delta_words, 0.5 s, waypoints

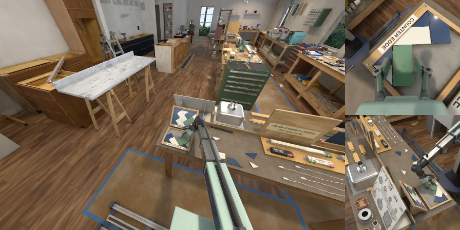R 97 849 623, -57 77 -29, -44 1 90, 61. Base. Camera 1685, 0 66 75, 100 0 0

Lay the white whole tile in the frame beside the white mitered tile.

R right 8 up 19 near 4 tipaway 1 cw 2 tipleft 1 open 4 B500500500
